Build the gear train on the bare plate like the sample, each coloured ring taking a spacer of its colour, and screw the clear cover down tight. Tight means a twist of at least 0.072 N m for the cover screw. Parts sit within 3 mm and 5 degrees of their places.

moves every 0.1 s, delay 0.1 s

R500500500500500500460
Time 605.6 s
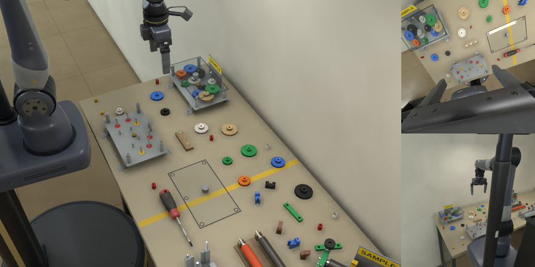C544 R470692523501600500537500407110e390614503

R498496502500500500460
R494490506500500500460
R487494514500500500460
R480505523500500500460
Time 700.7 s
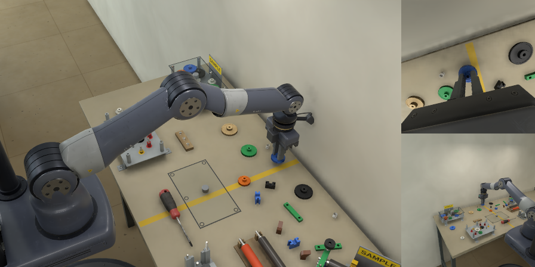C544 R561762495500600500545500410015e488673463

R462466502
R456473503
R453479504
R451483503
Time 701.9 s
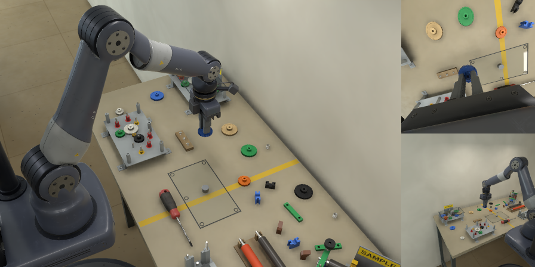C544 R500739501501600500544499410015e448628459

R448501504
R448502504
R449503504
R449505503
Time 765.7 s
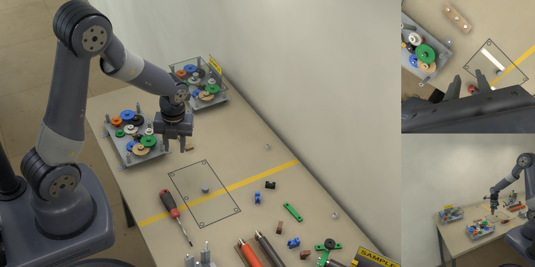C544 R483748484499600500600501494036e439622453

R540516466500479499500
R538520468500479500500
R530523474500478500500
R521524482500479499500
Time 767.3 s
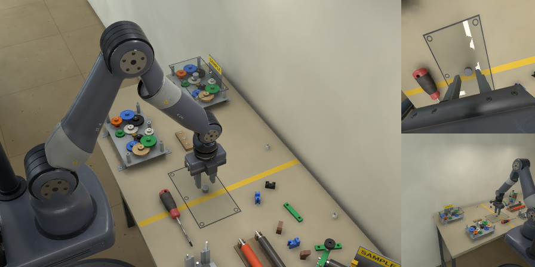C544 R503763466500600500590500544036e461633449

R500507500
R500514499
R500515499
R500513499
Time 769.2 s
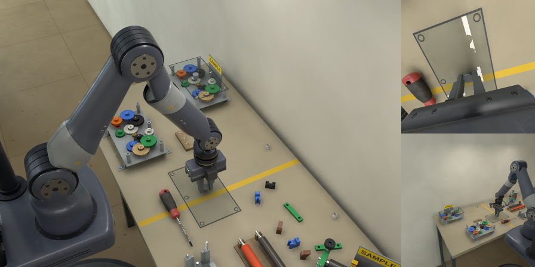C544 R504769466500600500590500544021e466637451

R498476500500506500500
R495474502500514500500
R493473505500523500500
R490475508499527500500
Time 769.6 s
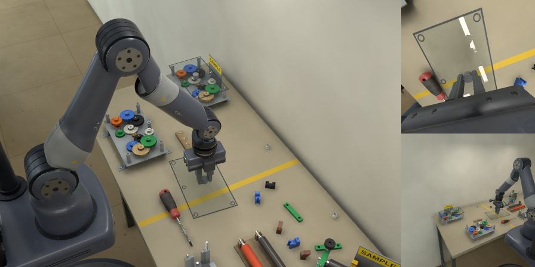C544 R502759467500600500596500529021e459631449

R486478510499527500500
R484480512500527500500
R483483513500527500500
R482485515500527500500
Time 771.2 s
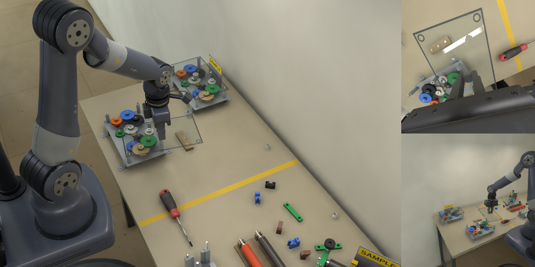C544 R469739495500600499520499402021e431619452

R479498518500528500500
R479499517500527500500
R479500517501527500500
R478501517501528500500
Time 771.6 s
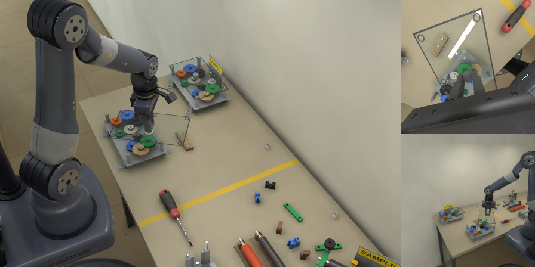C544 R459739504500600500478500402021e427619454

R479502517500527500500
R479503517500527500500
R479505517500527500500
R480507516501527500500
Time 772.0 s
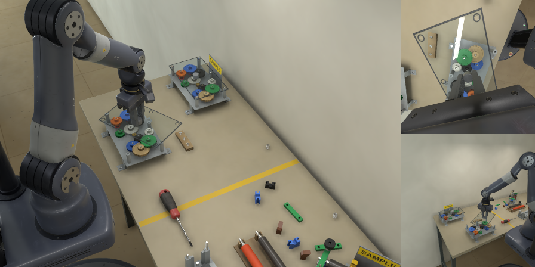C544 R450741512500600499440500420021e424620459

R482510515501527500500
R487513510500525500500
R493513506500522500500
R497510502501513500500
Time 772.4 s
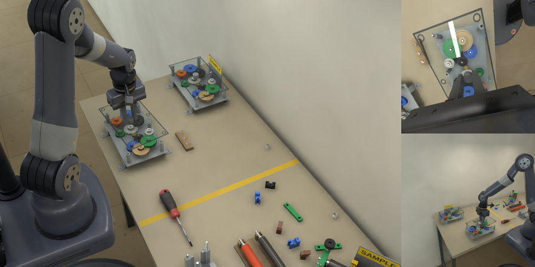C544 R443746518500600500414500449021e423623465

R499506500
R500503499500501500500
hold
hold
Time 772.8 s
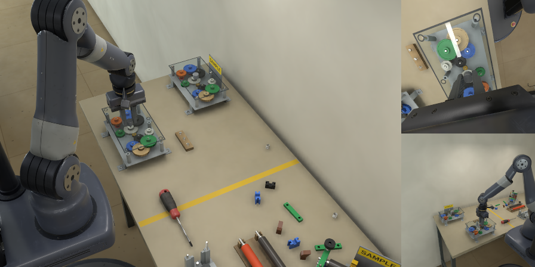C544 R442749518500600500410500456021e424624468

hold
hold
hold
R501499498
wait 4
R500500499
R500502499
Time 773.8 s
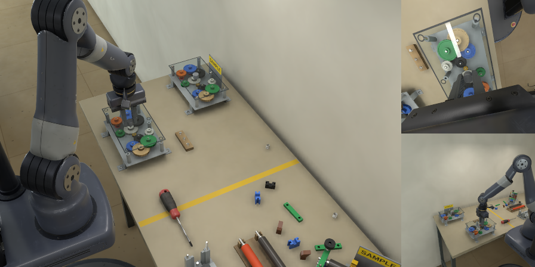C544 R443749518500600500410500456021e424624468

R500504499
R500504499
R500504499
R500504498
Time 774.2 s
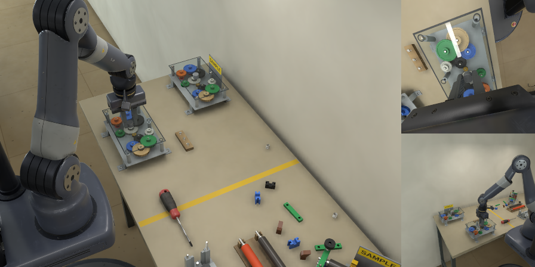C544 R443750518500600500410500456021e424625469

R500504498
R500503499
hold
hold
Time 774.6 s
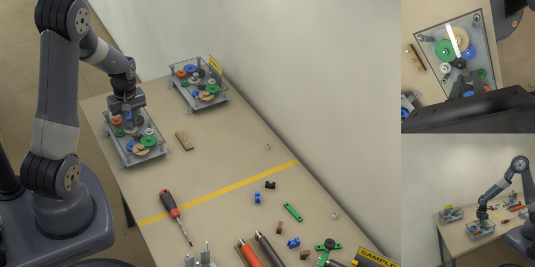C544 R443752518501600500410501456021e425625470

R500500499500500501510
R500499499
hold
hold
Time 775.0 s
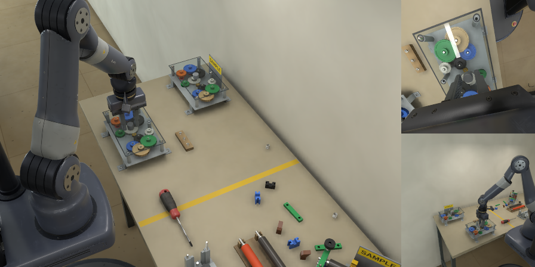C544 R443752518500600500410500456031e425625470

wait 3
R500496499
R500491499500499500500
R501486499500496500500
R503483499500490500500
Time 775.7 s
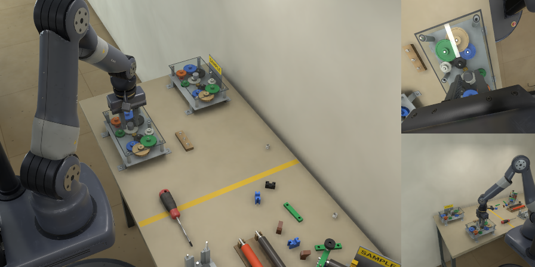C544 R443750518500600500411500455031e424625469

R509484499500474500500
R515488499500459500488
R519492500500452500500
R521496500500451500500
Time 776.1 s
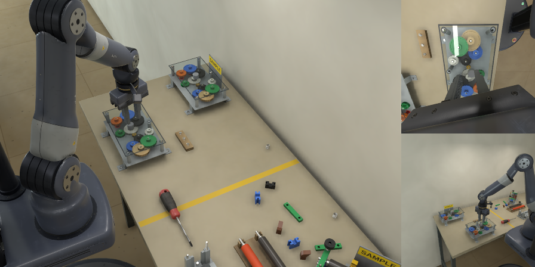C544 R446744518500600500433500425031e424623465

R521499500500451501500
R522501500500450501500
R521502500500451500500
R521503500500451500500
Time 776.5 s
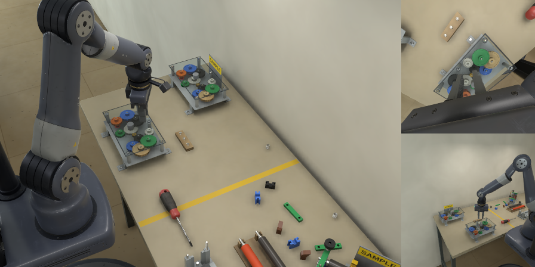C544 R456743518500600500502500400019e429624466

R521504500500450500500
R521505500501450500500
R520505500501451501500
R520506499500450500500
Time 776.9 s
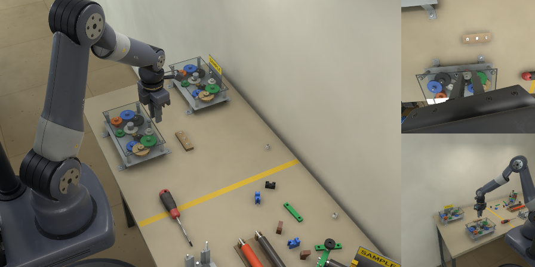C544 R465745519500600500569500428019e433626468

R520507500500451500500
R519508500500451500500
R519509500500451500500
R519510500501451500500
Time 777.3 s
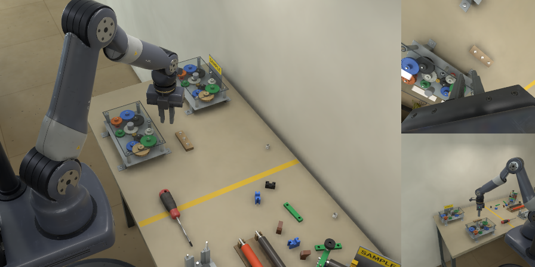C544 R474749519500600500600500495019e439630471

R518511500501451500500
R517512499500450500500
R514514499500450500500
R512515500501451500500
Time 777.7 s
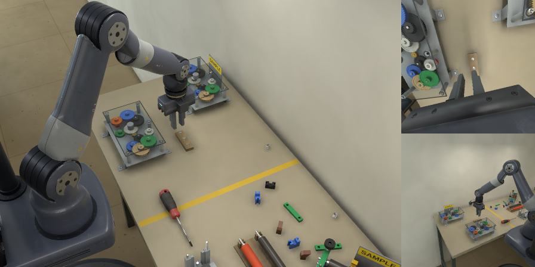C544 R482754519500600500576500564019e445634474

R508515500501454500500
R504513499500460500500
R502508499500475500500
R500505499
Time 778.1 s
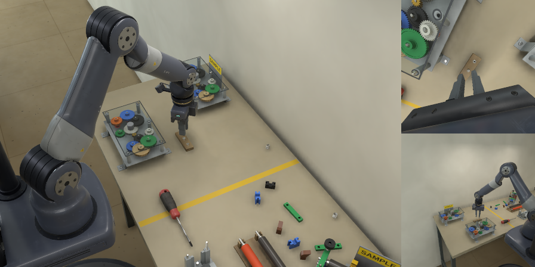C544 R486760520500600500518500598019e449639476

hold
hold
hold
hold
R500506499
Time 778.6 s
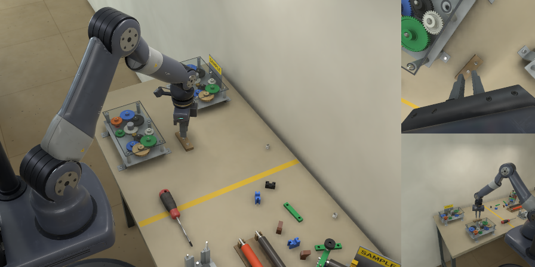C544 R486762520500600500511500599019e450639477

R499512499
R499513499
R499510499
R500507499
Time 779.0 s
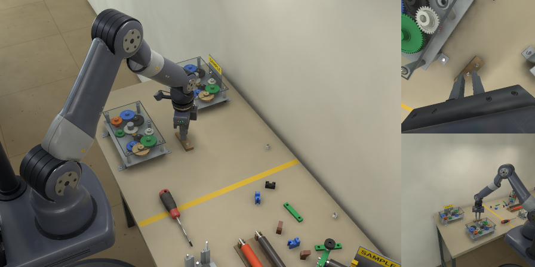C544 R486766520500600500511500599019e451642479

R500504499
hold
hold
R500499499500500500481
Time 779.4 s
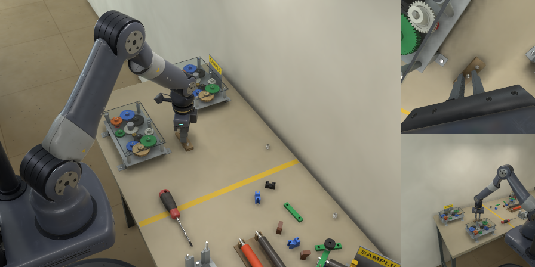C544 R486768520500600500511500599019e452643480

hold
hold
hold
hold
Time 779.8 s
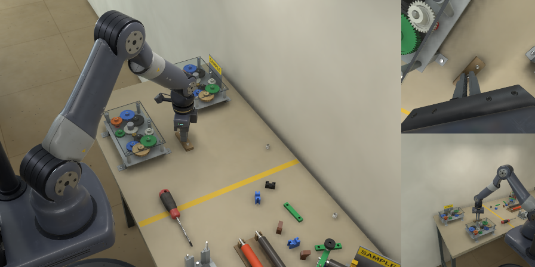C544 R486768520500600500511500599008e452643480

hold
R499492499
R498483499500499500500
R494474500500493500500
R489468501500486500500
R481467502500482500500
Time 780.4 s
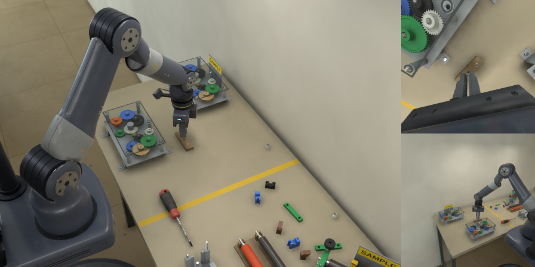C544 R485762520500600500506500600008e449639477

R474468503500481500500
R469472504500482500500
R466477505500482501500
R463483506500482501500
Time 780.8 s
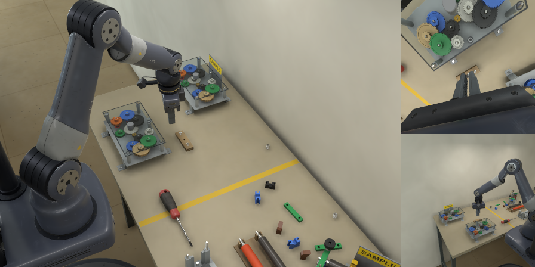C544 R474748522501600500479500598008e439630472

R463490506500482501500
R471503504500482500500
R482514502501483500500
R491515501501489501500
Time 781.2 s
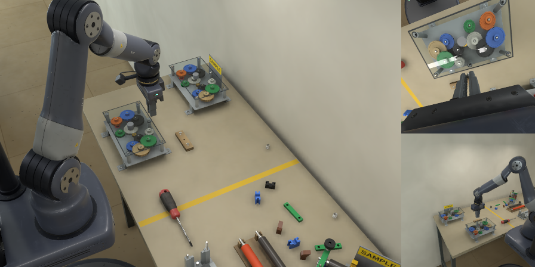C544 R459745525501600499453501588008e431627471

R498510499
R500505499
hold
R500499499
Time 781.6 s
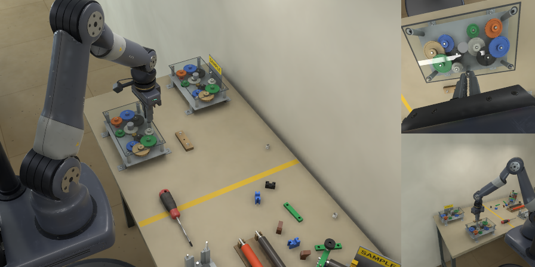C544 R457750525500600500444500583008e431629473

hold
hold
R500501499
R501502499
R501503499
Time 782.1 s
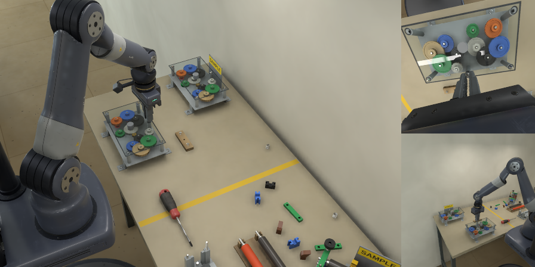C544 R457750525500600500444500583008e431629473

R500504499
R500505499
R500504499
R500502499
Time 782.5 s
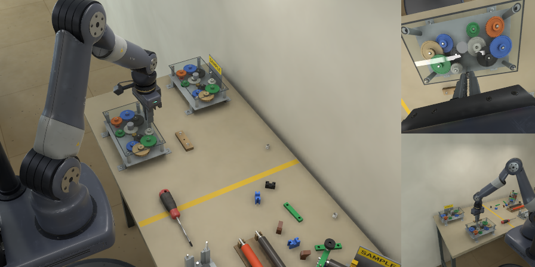C544 R457752525500600500444500583008e432630475

hold
hold
R500500498500522500500
R500500498499544499500
R500500498499551499500
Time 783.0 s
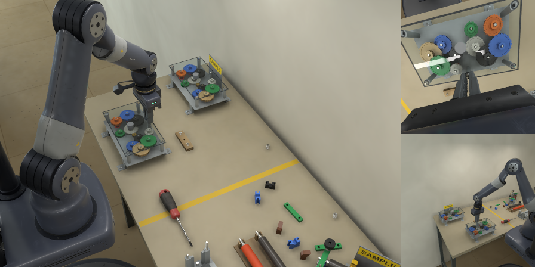C544 R457752525500600500456499590008e432630475

R500500499500551500500
R500500499500552500500
R500500499500552500500
R500500499500551499500
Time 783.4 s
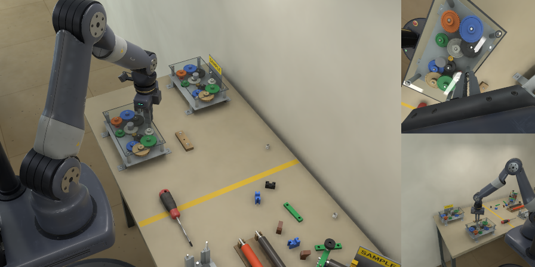C544 R457752525500600500532500595008e432630475

R500500499500552499500
R500500499500552500500
R500500500500552500500
R500500500500552499500
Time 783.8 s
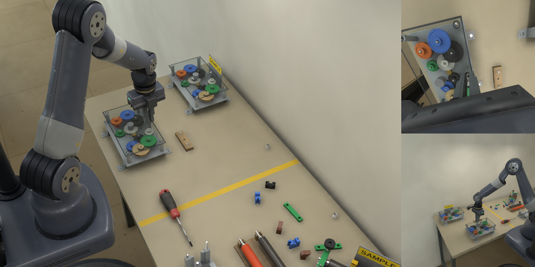C544 R457752525500600500590500544008e432630475

R501500500500552499500
R501500500500552500500
R501500500501552499500
R501500500501552499500
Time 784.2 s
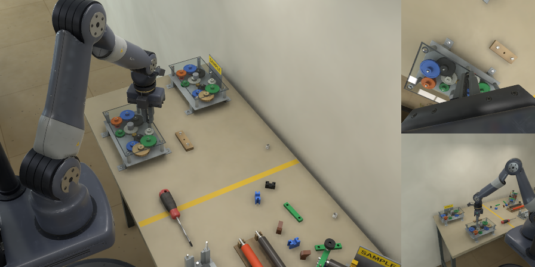C544 R457752525499600499595500467008e432630475

R501500500500552499500
R501500500500552499500
R502500499500552499500
R502500499500551499500
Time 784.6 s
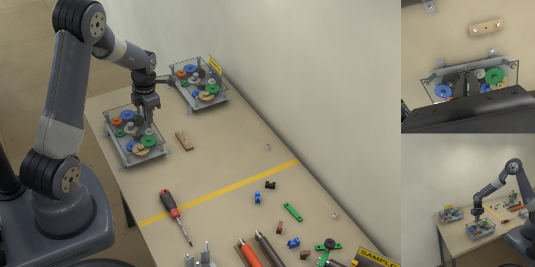C544 R457752525500600499543500410008e432630475

R502500499500552499500
R502500499500551499500
R502500499500551499500
R502500499500552499500
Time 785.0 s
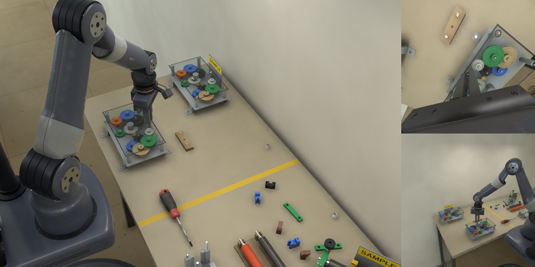C544 R457752525499600500467500406008e432630475

R502500498500552499500
R502500498500552499500
R501500498499552499500
R501500498499552499500
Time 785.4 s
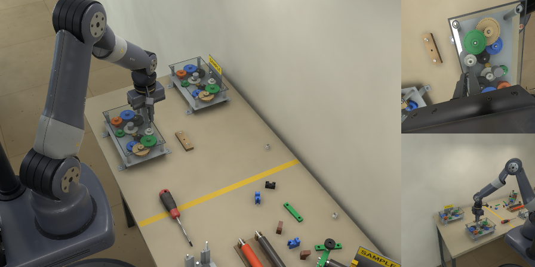C544 R457752525499600501410500457008e432630475

R501500498499548499510
R501500498500530499508
hold
hold
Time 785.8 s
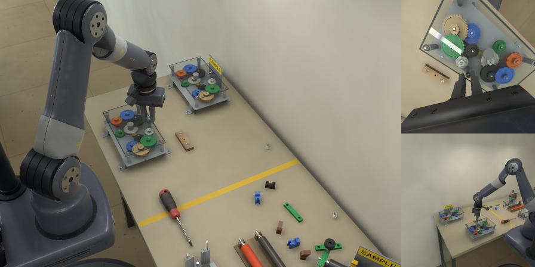C544 R457753525500600500402500520016e432630475

R500499499500500500500
hold
hold
R500500499500477500500
R500500499500454500500
